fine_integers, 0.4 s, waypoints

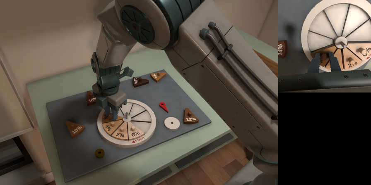R 571 101 51, 0 0 -100, -97 -25 0, 24. Base. Camera 110 333 639, 58 -44 -69, -59 -81 3
57112,10072,5125,24774,-19270,22,2363,0,0,0

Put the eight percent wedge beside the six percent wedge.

57234,9825,7496,24806,-19197,32,3363,-12,1,10
